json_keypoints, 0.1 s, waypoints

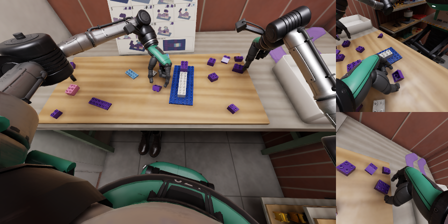R 645 -185 60, 1 0 -100, 98 -22 1, 32, tips 15 14 124, 15 79 125, 6 43 74, -10 40 66, -21 39 60. L 472 165 42, -51 8 -86, 14 99 1, 32, tips 15 -14 124, 15 -79 126, 7 -44 74, -10 -40 65, -22 -39 59. Base. Camera 141 19 420, 46 16 -87, 25 -97 -4
{"right": {"points": [644.3, -184.6, 180.2, 620.0, -179.3, 60.0, 670.8, -190.6, 60.5], "thumb": [14.8, 14.0, 124.4], "index": [14.8, 78.8, 125.5], "middle": [6.3, 43.3, 74.2], "ring": [-10.0, 40.0, 66.4], "little": [-21.0, 38.9, 59.8]}, "left": {"points": [533.1, 155.1, 145.1, 475.7, 190.6, 42.5, 468.5, 138.8, 42.0], "thumb": [15.0, -14.3, 124.3], "index": [14.8, -79.3, 125.8], "middle": [6.6, -43.8, 73.9], "ring": [-10.3, -40.5, 65.1], "little": [-21.5, -39.4, 59.0]}, "base": [0.0, 0.0, 0.000]}

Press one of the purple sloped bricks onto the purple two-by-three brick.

{"right": {"points": [643.9, -185.0, 179.9, 620.2, -179.9, 59.6, 670.8, -190.9, 60.3], "thumb": [14.8, 14.9, 124.4], "middle": [6.3, 43.6, 74.1], "ring": [-10.1, 40.2, 65.5], "little": [-20.6, 38.9, 60.0]}, "left": {"points": [531.9, 155.9, 160.9, 475.6, 190.9, 57.5, 468.6, 138.5, 57.1], "thumb": [15.1, -14.2, 124.3], "index": [14.8, -78.6, 125.8], "middle": [6.6, -43.9, 74.0], "ring": [-10.3, -40.6, 65.2], "little": [-21.5, -39.4, 58.6]}, "base": [0.0, 0.1, 0.000]}
